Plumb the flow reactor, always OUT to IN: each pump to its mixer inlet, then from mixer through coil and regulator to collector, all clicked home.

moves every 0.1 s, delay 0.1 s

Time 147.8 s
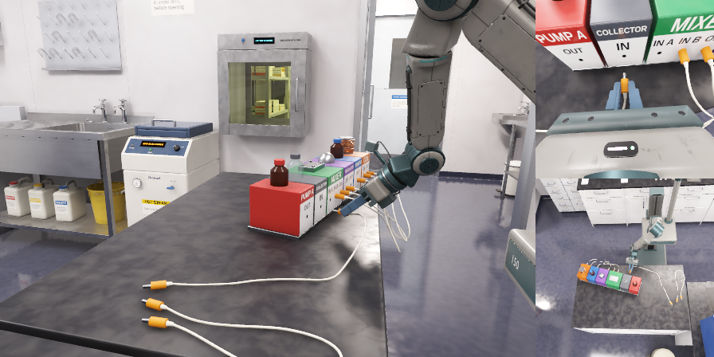C514 R547580477437568536550500587013e570464414

hold
hold
R496498503
R492497506
R488497509
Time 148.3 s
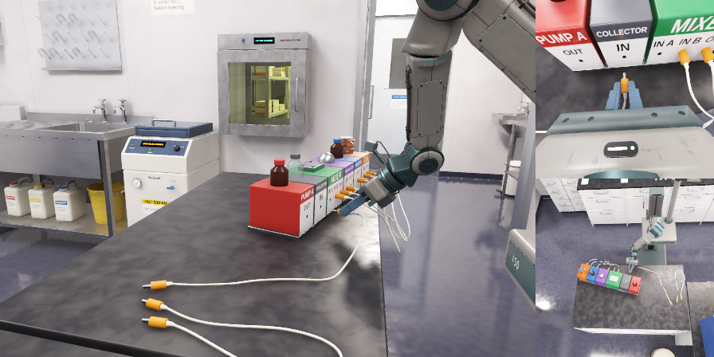C514 R546580478437568536550500587013e570464414

R486497510
R487498508500499500500
R490498506
R492499505
R492500505
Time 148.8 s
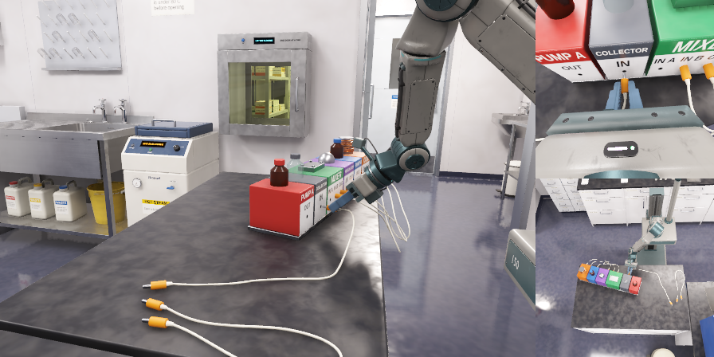C514 R540578482436568536549500587013e570464414

R491500505
R492499504501500501500
R493499504
hold
hold
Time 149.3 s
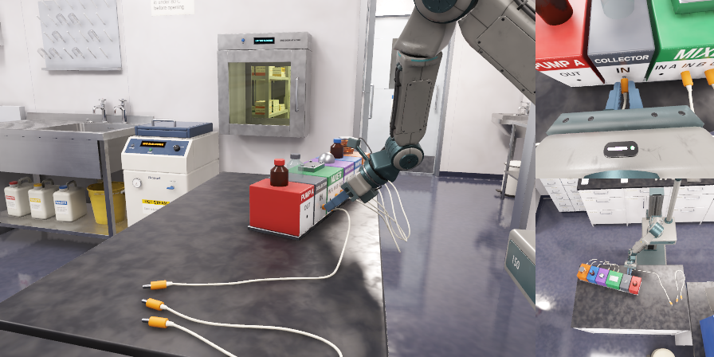C514 R538579483437569536549500587013e570465415

R491498505501500502500
R487498507e494506499
R483498509502500503500
R480497511502500504500
R481497510
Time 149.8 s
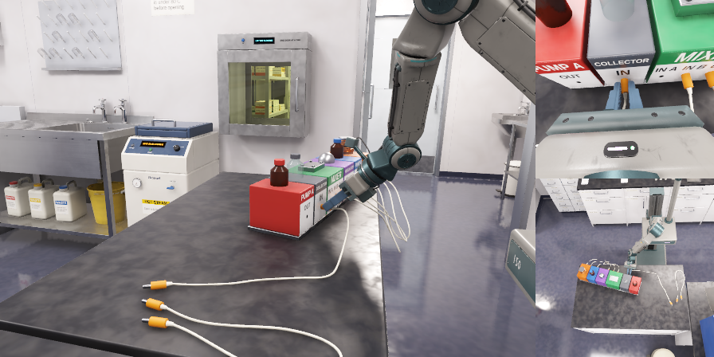C514 R537579484437569536549500587013e569465414

hold
hold
R493498504501500503500
R501499499501500501500
R503500498
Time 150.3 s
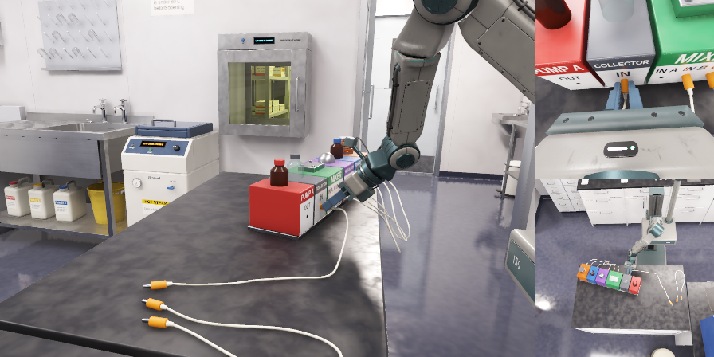C514 R537579484437569536549500587013e569465414

R503500498500499500500
hold
hold
R502500498500500500500
hold
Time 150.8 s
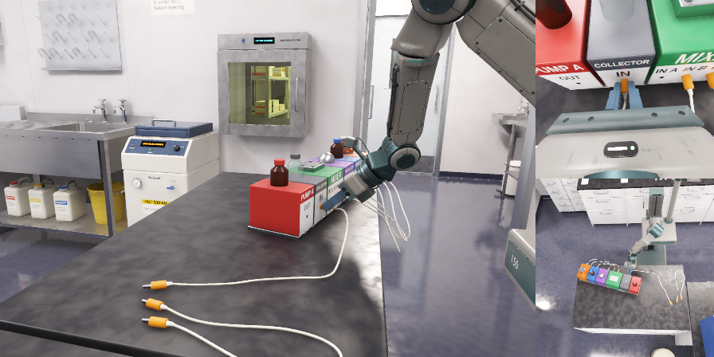C514 R537579484437569536549500587013e569465415

hold
hold
R503500498500500500514
hold
hold
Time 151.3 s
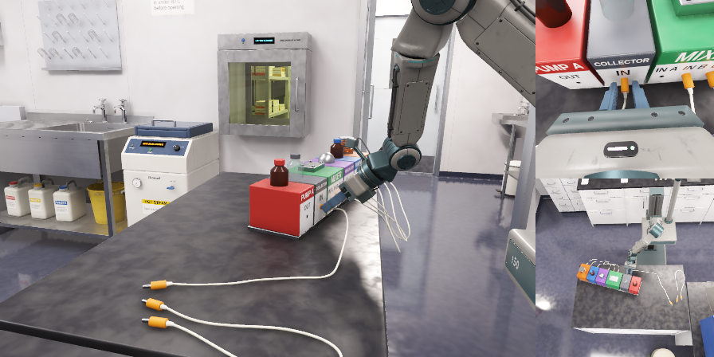C514 R537579484437568536549500587027e569465414

hold
R502497498
R506493495
R510486488500499499500
R513480478
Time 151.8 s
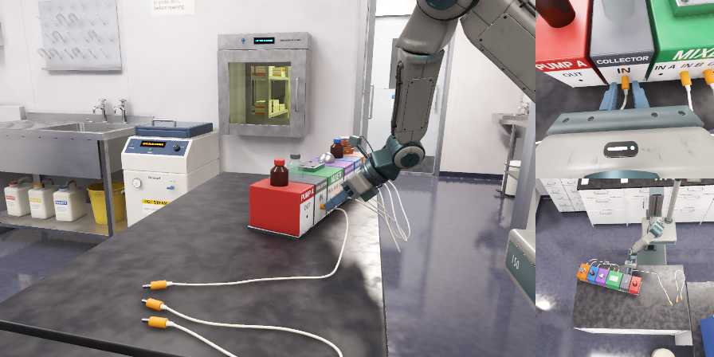C514 R539577482437569536549500587027e571464414

R505476466501498498500e522474470
R491479457502497497500
R475484453503496496500
R467489454503497495500
R463492457503498494506
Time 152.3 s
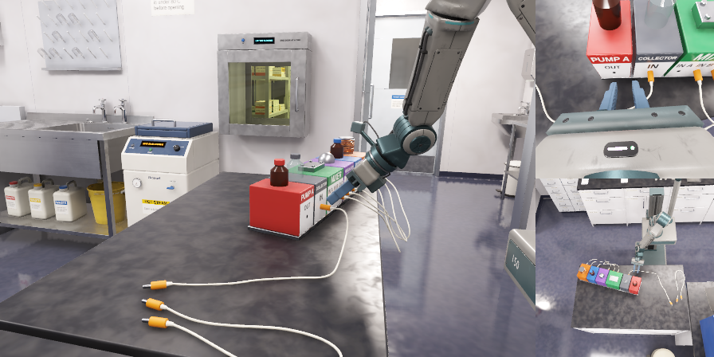C514 R535567464438571535545495589027e580452399

R460495458502498492500
R458496460501498492500
R456497462500497493500
R455498464500496494500
R454499466499494494500
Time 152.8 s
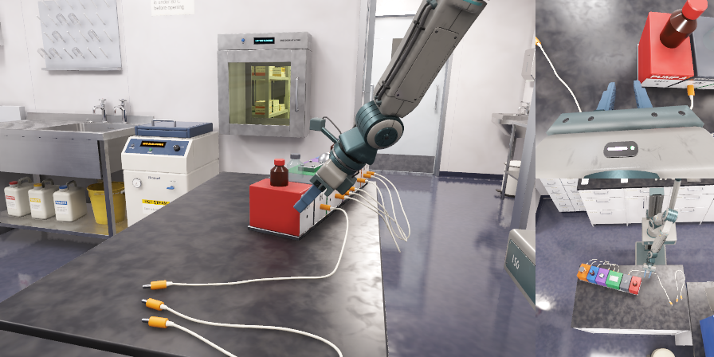C514 R515565444446577535540487591033e583450385

R453499467499491496500
R452499469498489499500
R452501468497487502500
R452502468496485505500
R452503469496484507500
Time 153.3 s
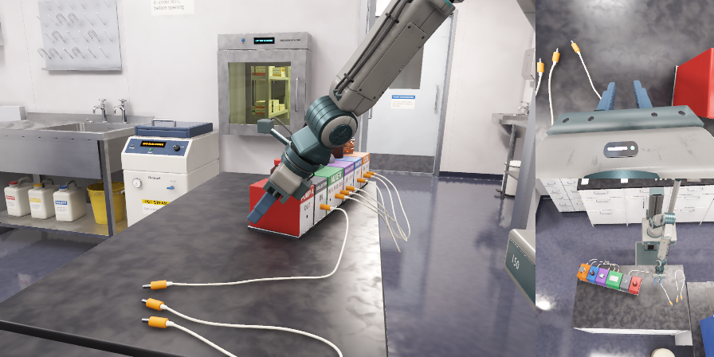C514 R491565427444579523523489597033e579453390

R452503469495483509500
R452505469495482509500e480520523
R452506470495483510500e478524523
R455511472495485508500e476528521
R460516476496488506500e475530518
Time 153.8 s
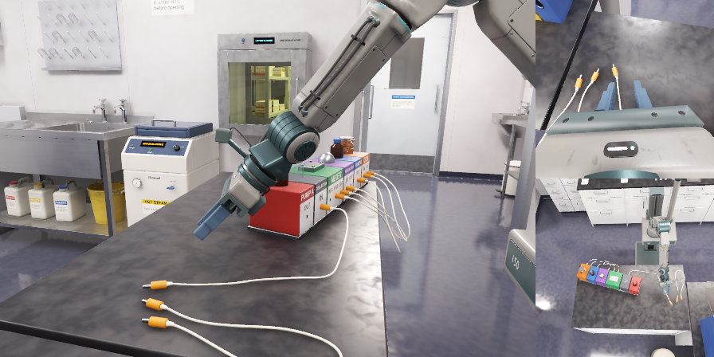C514 R466567412430571499496497600033e569462401

R471520483498491504500e478527510
R484519490499495503500
R494514495
hold
R500502501
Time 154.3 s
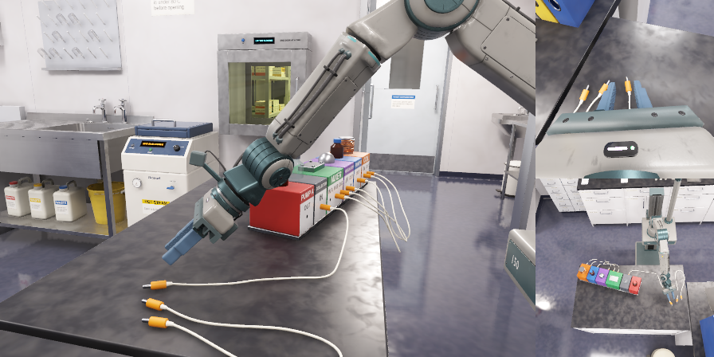C514 R456575405427567489485500599033e560473405

hold
hold
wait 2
R498507500500498500500
R495514501500496500500
R492521503500494500500
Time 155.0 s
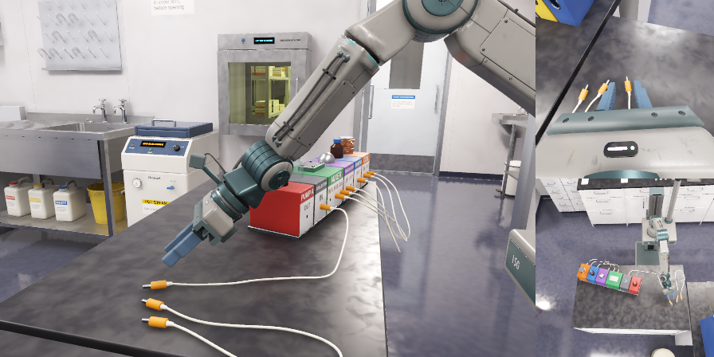C514 R456577406427567488484500599033e559474405

R491522503499494500500
R493522502499495500500
R495518500500497500500
R497515499
R499512499
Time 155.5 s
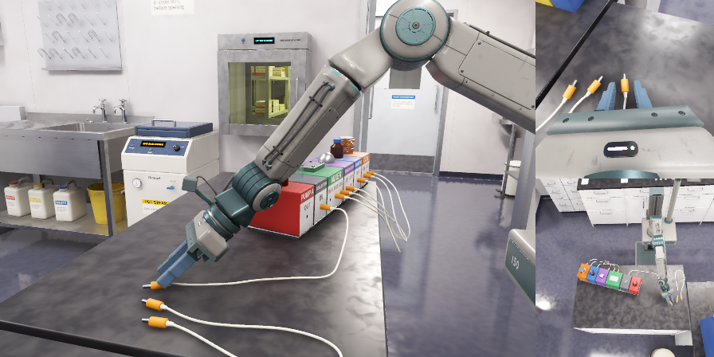C514 R452587406428567482476500597033e555484413

R499508501
hold
hold
R500502500500500500468
hold
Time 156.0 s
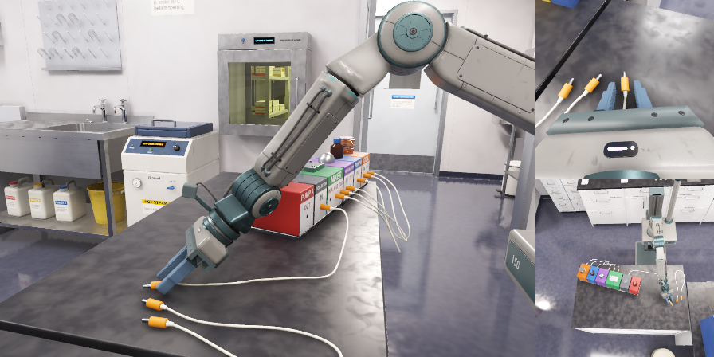C514 R452590406428567482476500597030e553486412

hold
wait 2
R501496500
R504488501500501499500
R513476505
R524469509500502499500
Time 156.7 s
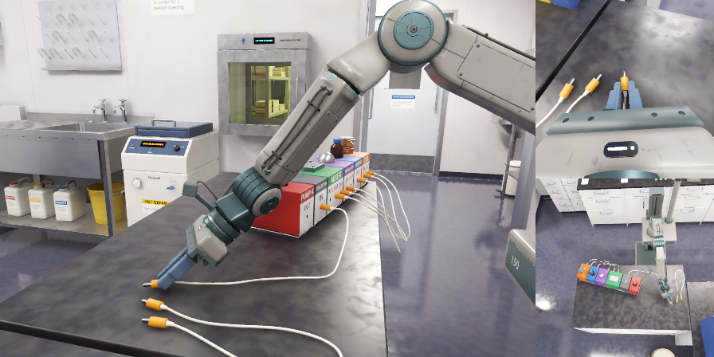C514 R452588407428567483477500597012e554484412

R536469514500503499500
R543472516499504498500
R548476518499504497500e532462498
R550479520499504497500e533466500
R552483521500503497500
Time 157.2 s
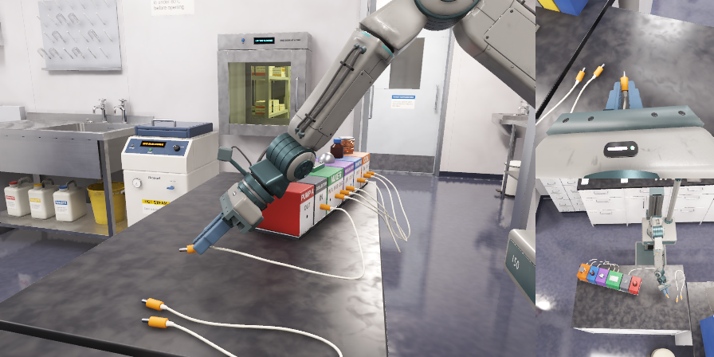C514 R470574413429569486482501598012e567466412

R552486522500503497500
R552488524499503496500
R552490525499503496500
R551492527499503497500
R551494529500504497500
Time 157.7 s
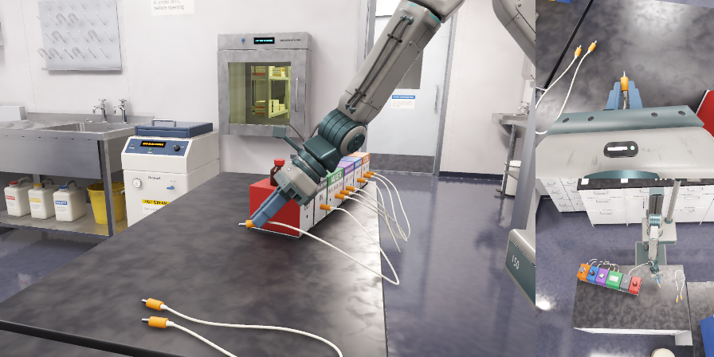C514 R496566424432573489488503599012e585453415

R549495531500505497500
R548496533500505498500
R546497535499505499500
R544499538499506499500
R542499539500507499500
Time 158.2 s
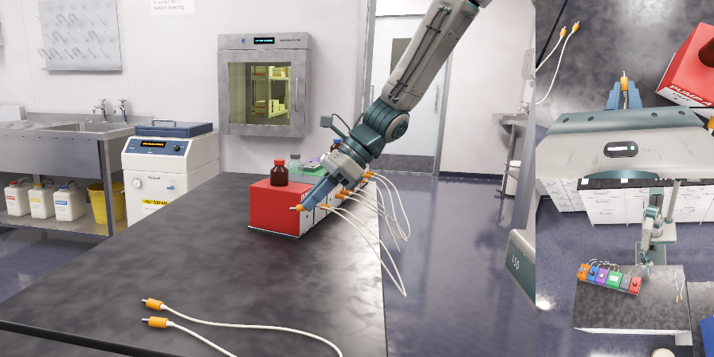C514 R520564440434575494496504600012e599446417

R541500541501507500500
R540500543501508501500
R539501544501508501500
R537501545501509501500
R535502546501509502500
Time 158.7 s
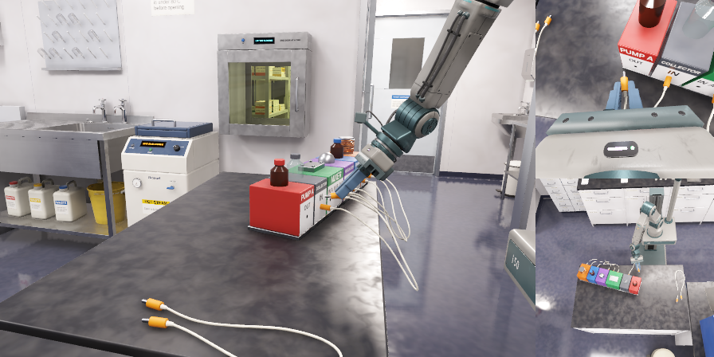C514 R541564460433574503509503600012e607445422

R533502548501509502500
R532502549501509502500
R531503549502510502500
R530504550502510503500
R528506551502510502500
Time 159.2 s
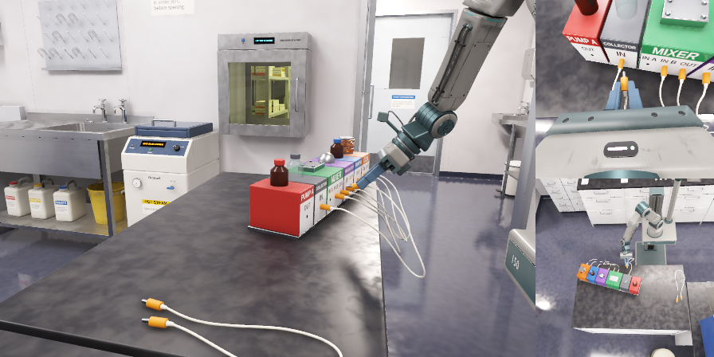C514 R558565484432572515524502597012e611448431

R527507551502509502500
R527509550502509502500
R526511550502509502500
R524514551501509501500
R522517550501508501500
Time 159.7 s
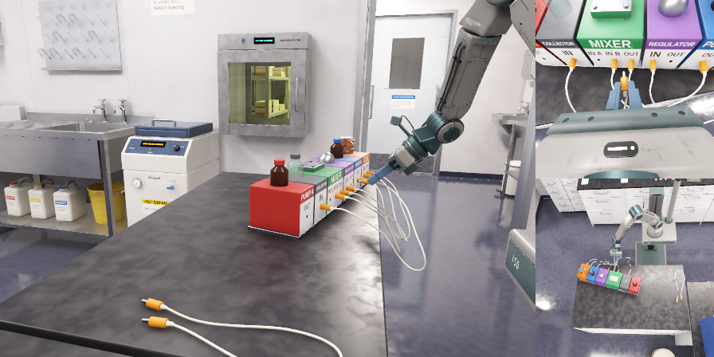C514 R571569509433569528539501592012e612455444

R518519545501507501500
R513520539501506501500
R504518528
R499514517500502500500
R497507507
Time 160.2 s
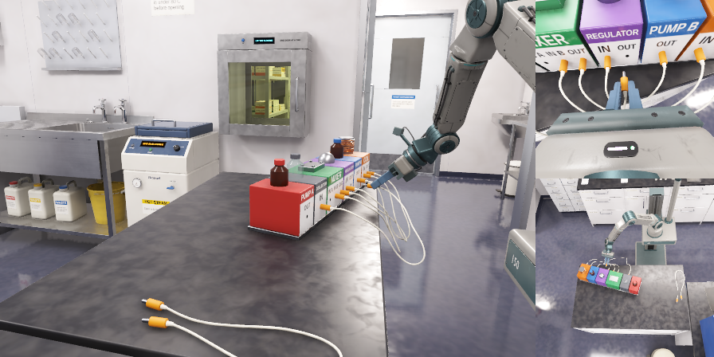C514 R579578530435567536549501587012e613467458

hold
hold
hold
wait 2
R494499503
R487497507
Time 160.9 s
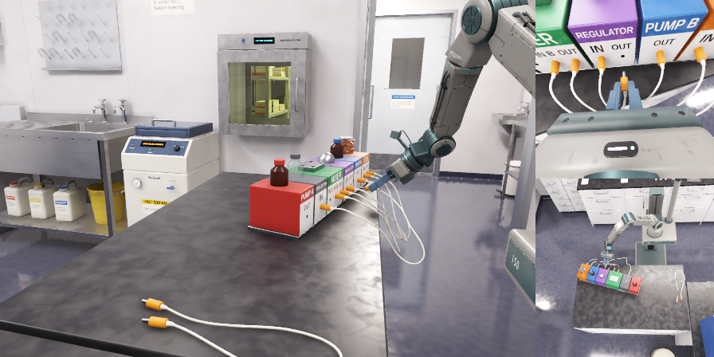C514 R578580532436567536549501587012e612469459

R484497508
R486498508
R488499507
R488499506501500500500
R489500505
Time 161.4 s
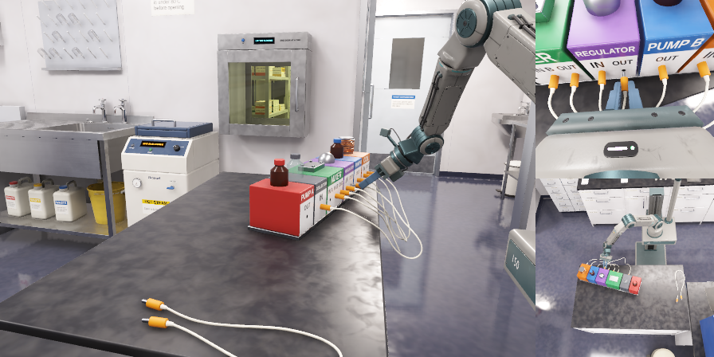C514 R571579536436567536549501587012e609471460

R491499505
R492499504500499501500
hold
hold
hold
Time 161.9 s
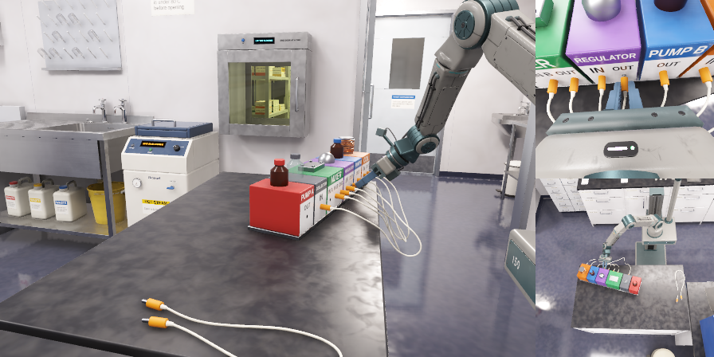C514 R570579537436568536549500587012e608472460

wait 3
R492499504501500502500
R488499506
R484498509502500503500
R481498510
R482498510
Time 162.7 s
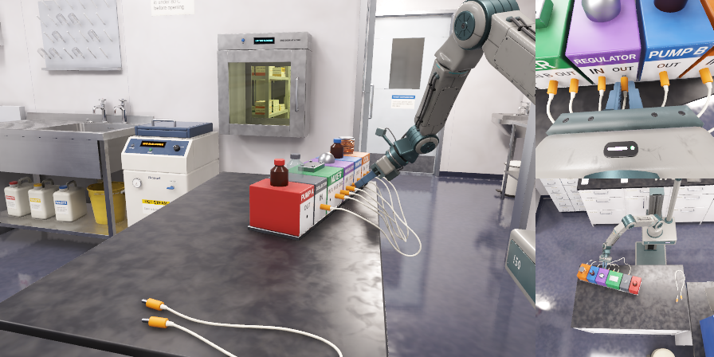C514 R569579538436568536549501587012e608472460

hold
R482498509
hold
hold
hold
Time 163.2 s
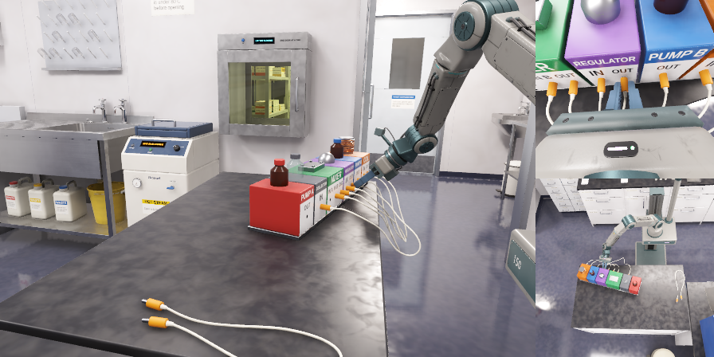C514 R569579538436568536549501587012e607472460

hold
R485498507
hold
hold
hold
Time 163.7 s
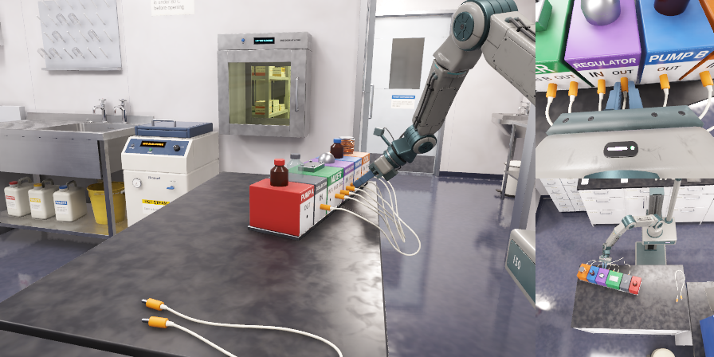C514 R568579538436568536549500587012e607473460

hold
R495499502501500501500
R503500497500500500500
R504501496
R504501496
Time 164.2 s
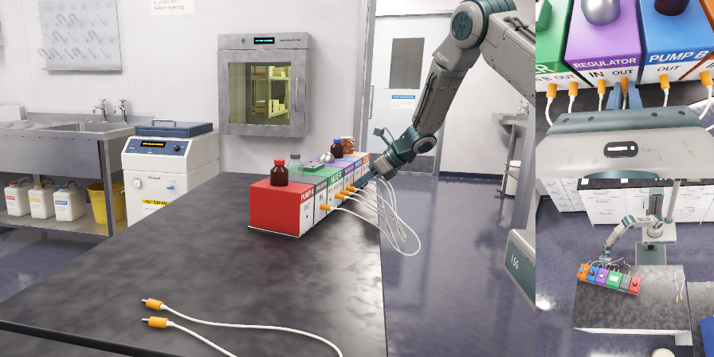C514 R568579538436568536549500587012e607472460

R504500497
R504500497
hold
R505500497499500499514
hold
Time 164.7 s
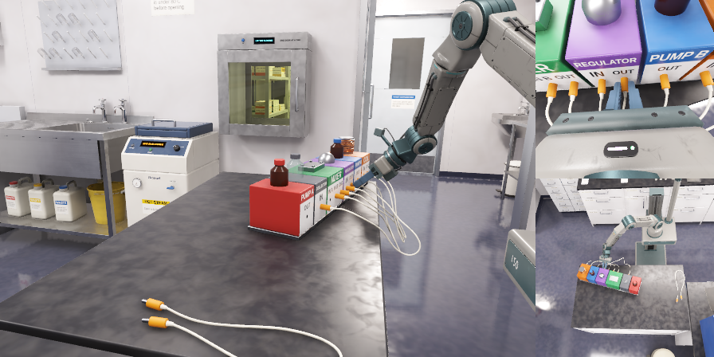C514 R568579538435567537549500587012e608472460

hold
R500500499500499500500
R501498498
R505494494
R508486486
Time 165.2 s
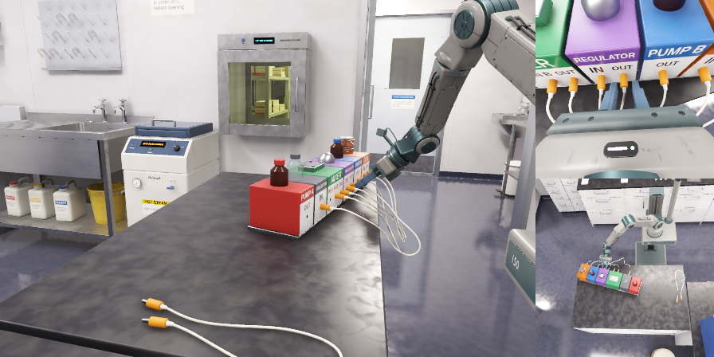C514 R570578537436568536549500587026e608471460

R509480476
R504477464500500499500
R494479455
R482484450499500499500
R475488449499500498500
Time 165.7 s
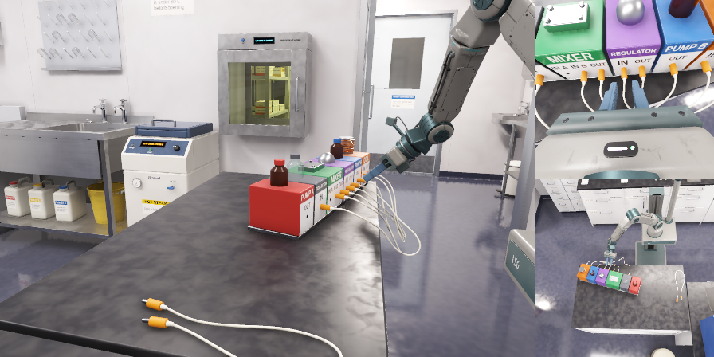C514 R571569521436568536549500587026e611460449

R471491450499500498500
R469493450499500498500
R468495451498501498500
R468496452498501498500
R467497452499501498506
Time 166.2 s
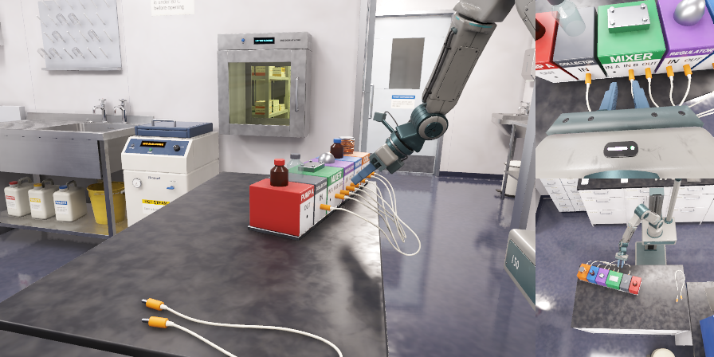C514 R557565496439571536551500586026e607449433

R466498452499500498500
R465499452499500498500
R465499453
R464499454499500499500
R463499454
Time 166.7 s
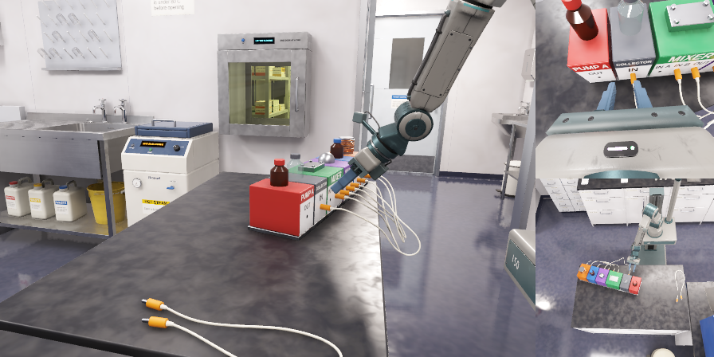C514 R540564473442573535551499586032e601445418

R463499455499499499500e481500469
R463500455
R462500455
R462501455500499501500
R461501456500498501500
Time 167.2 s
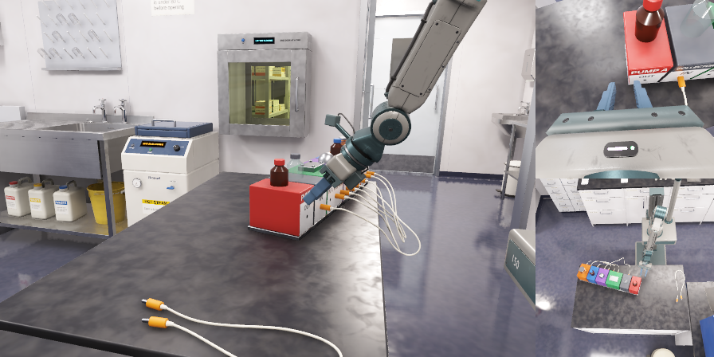C514 R521564450442574534550500586032e592446402

R461501457500498501500
R461501457501498501500
R461501456501498502500
R460502457501497502500
R460503458501498503500
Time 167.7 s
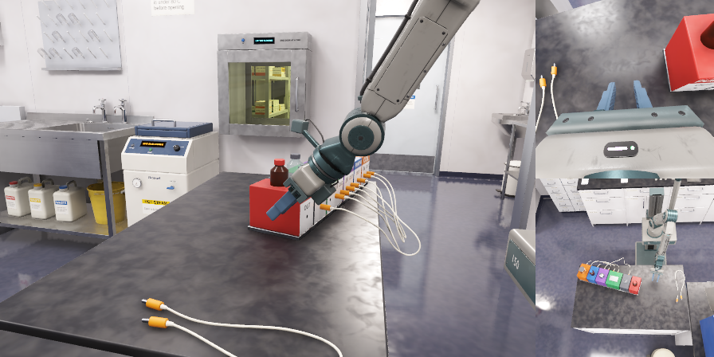C514 R501565429440573533547500588032e582450385

R459503459501498503500
R459503458501498502500
R459504459501498502500
R459505459501498502500
R459506459501498502500
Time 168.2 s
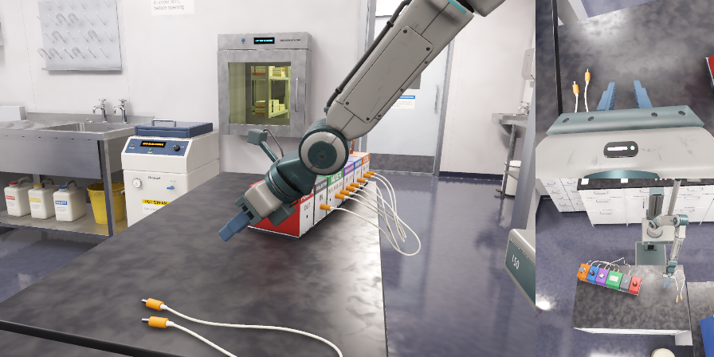C514 R480566408436570532544500590032e574460366

R459507460501498502500
R462510463
R466514466501499501500
R475517475
R485517485500499501500
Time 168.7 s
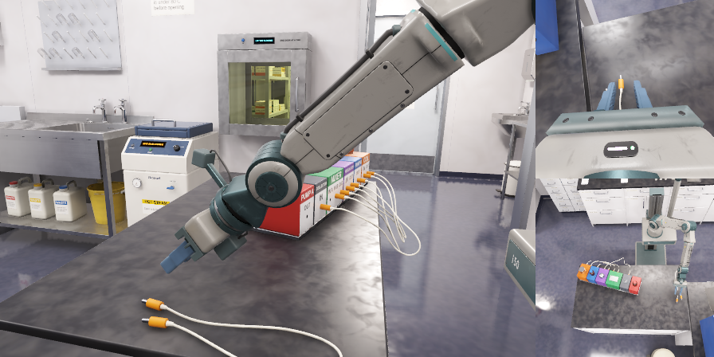C514 R461572390434568531542499591032e567477349

R494513495
hold
hold
hold
hold
hold
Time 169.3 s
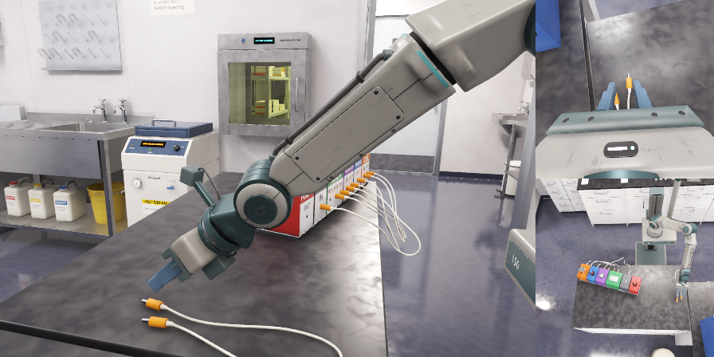C514 R459576387433567531542500591032e564483346

R500500500
R499502501
R497506503
R494512507
R491519509500501500500
R491521510
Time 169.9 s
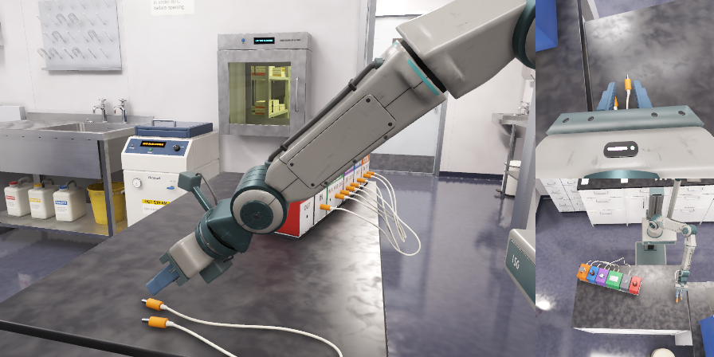C514 R457579389433567531542500591032e562484347

R493518507
R496514505
R497513503
R498513501
R498511501
